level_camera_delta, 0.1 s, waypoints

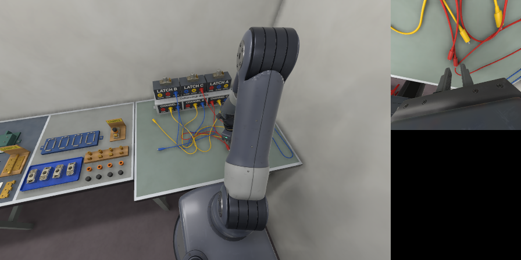R 191 690 403, 21 96 -15, 58 0 81, 24. Base. Camera 753, 0 82 57, 100 0 0

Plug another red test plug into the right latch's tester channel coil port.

R499502498500504500500 B500500500
